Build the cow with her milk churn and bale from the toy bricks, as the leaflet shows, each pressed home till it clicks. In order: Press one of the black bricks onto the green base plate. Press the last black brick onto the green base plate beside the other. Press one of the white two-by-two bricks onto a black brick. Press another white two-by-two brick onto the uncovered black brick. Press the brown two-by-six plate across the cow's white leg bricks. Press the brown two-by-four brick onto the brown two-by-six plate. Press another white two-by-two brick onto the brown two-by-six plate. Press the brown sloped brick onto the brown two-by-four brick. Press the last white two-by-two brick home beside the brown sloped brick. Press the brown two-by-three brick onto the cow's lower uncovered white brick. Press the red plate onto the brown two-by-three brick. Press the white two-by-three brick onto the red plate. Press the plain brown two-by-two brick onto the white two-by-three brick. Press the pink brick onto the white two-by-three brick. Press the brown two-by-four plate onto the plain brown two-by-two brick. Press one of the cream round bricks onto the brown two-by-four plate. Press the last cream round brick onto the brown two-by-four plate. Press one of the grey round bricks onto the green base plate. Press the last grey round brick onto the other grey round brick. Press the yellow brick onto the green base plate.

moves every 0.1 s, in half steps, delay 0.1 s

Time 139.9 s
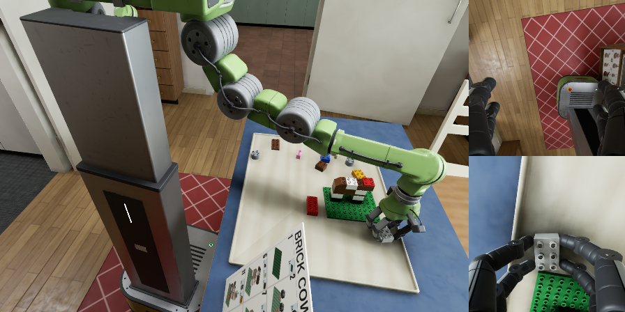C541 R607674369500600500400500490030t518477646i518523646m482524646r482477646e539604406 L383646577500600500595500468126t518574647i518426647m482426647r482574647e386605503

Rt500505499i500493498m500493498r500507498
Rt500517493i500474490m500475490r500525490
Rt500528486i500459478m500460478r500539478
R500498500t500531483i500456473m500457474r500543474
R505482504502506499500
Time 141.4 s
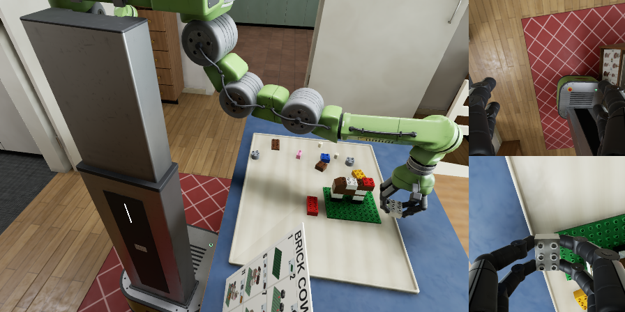C541 R613656380500600500410500544025t518481645i518521646m482521645r482480645e542600411 L383646577500600500595500468126t518574647i518426647m482426647r482574647e386605503

R492478520502538499500
R487478521500538500500
R486478522501540502500
R486482522501540502500
R485484520501538502500
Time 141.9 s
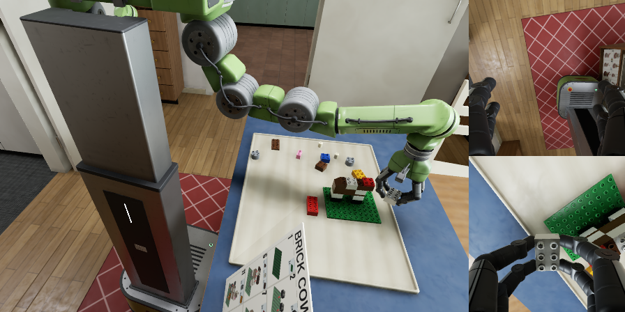C541 R611650386500600500431500572025t518481645i518521646m482521645r482480645e540601414 L383646577500600500595500468126t518574647i518426647m482426647r482574647e386605503

R482484520500538500500
R482484520500538500500
R480488521501538502500
R482490520501538502500
R482490520501540502500
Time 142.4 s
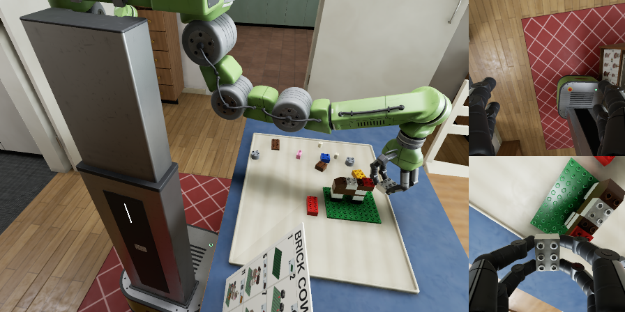C541 R608646391500600499456501590025t518481645i518521646m482521645r482480645e537603416 L383646577500600500595500468126t518574647i518426647m482426647r482574647e386605503

R483492521500540500500
R483496521502538499500
R486498522503538501500
R487502521501538502500
R489510520501536502500
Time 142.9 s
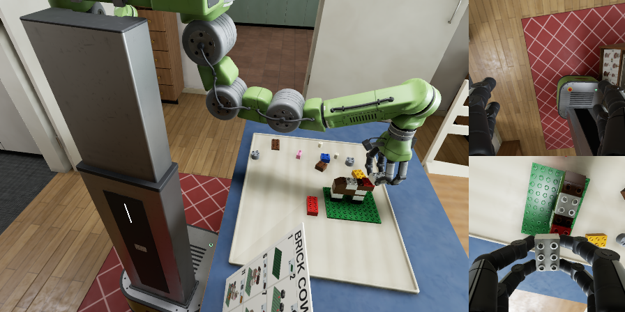C541 R604644397501600500490500599025t518481645i518521646m482521645r482480645e533606419 L383646577500600500595500468126t518574647i518426647m482426647r482574647e386605503

R493518514500528500500
R495524511500520500500
R496518505
hold
hold
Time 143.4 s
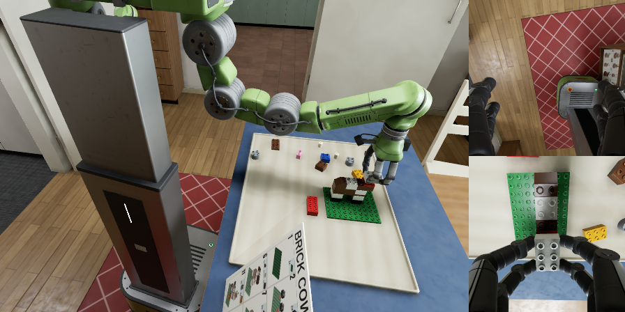C541 R603648401500600500512500599025t518481645i518521646m482521645r482480645e532610421 L383646577500600500595500468126t518574647i518426647m482426647r482574647e386605503

R498502497
hold
hold
R499504498500502500500
R499508498
